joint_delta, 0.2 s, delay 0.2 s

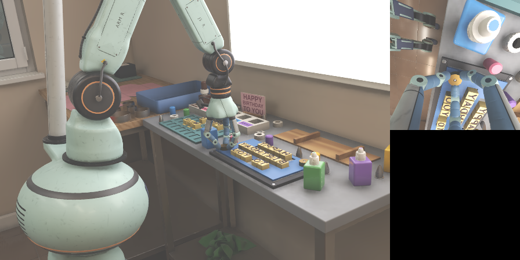R joints 7 14 133 2 24 7, 325 -42 33, 0 0 -100, 96 -27 0, 22, tips 0 -19 146, 16 9 146, -16 10 145. Torso joints 259. Base. Camera -303 -1029 471, 45 84 -31, 86 -50 -9

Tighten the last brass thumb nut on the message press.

R501499500502502699485t500519490i476485484m523487485 B500500500
